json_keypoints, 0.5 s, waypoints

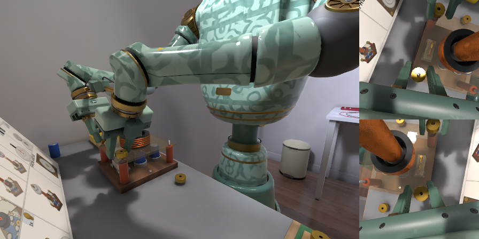R 482 -182 884, -20 42 -89, 90 44 1, 34. L 479 -51 883, 8 -46 -89, -99 -17 -1, 34. Base. Camera 589 339 1046, -59 -77 -23, -79 61 -2
{"right": {"points": [505.8, -232.7, 990.5, 458.2, -193.8, 884.0, 506.4, -170.5, 884.5]}, "left": {"points": [469.4, 4.2, 989.4, 452.8, -55.2, 883.0, 506.1, -46.1, 883.3]}, "base": [0.0, 0.0, 0.000]}

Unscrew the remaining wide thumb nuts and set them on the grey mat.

{"right": {"points": [512.5, -242.0, 989.7, 465.5, -202.6, 883.4, 511.3, -180.3, 883.6]}, "left": {"points": [464.3, 16.3, 989.2, 449.6, -43.3, 882.9, 500.5, -34.4, 883.4]}, "base": [0.2, -0.3, -0.001]}
